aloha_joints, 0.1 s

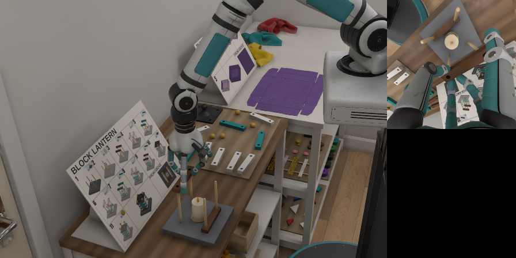R joints -27 48 99 0 33 39, 547 244 171, 0 0 -100, 98 -21 0, 21, tips 0 -18 147, 94 -30 143, 11 15 147, -11 15 147, -96 -31 142. Torso joints 865. Base. Camera 230 1394 1074, 21 -82 -54, -98 -22 -5
[-0.463, 0.833, 1.729, -0.001, 0.575, 0.673, 0.13, 0.000, -0.018, 0.147, 0.094, -0.030, 0.143, 0.011, 0.015, 0.147, -0.011, 0.015, 0.147, -0.096, -0.031, 0.142, 0.865, 0.000, 0.000, 0.000]

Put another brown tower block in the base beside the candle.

[-0.462, 0.855, 1.723, 0.000, 0.560, 0.672, 0.04, 0.000, -0.011, 0.143, 0.094, -0.030, 0.143, 0.011, 0.009, 0.145, -0.011, 0.009, 0.145, -0.096, -0.031, 0.142, 0.865, 0.000, 0.000, 0.000]
